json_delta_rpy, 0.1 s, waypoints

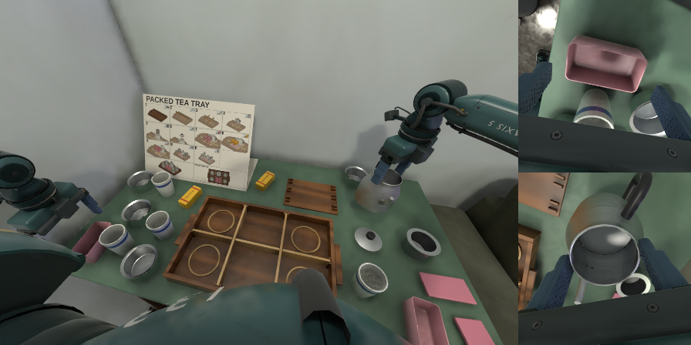R 546 -234 171, 0 0 -100, 58 -81 0, 73. L 242 523 92, 0 0 -100, 99 14 0, 109. Base. Camera 110 19 526, 71 17 -69, 24 -97 0

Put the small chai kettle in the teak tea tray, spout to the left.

{"right": {"position": {"x": -75.5, "y": 161.1, "z": 12.0}, "rotation": {"roll": 0.0, "pitch": 0.3, "yaw": -43.5}, "grip": 0.58}, "left": {"position": {"x": 0.1, "y": 0.0, "z": 0.1}}, "base": {"forward": -0.6, "left": -0.3, "turn_left": 0.0}}
